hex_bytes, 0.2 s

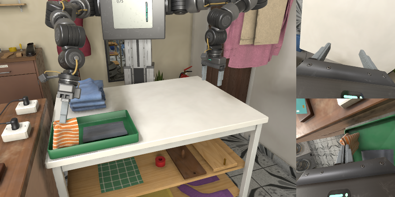R -298 363 657, -15 89 -42, -27 37 89, 2. L 300 363 1019, 0 100 0, -52 0 85, 90. Base. Camera 1313, -1 41 91, 100 2 0

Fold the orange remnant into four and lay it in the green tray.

8078597F4800800800FFF8008008008008008002F3800800800
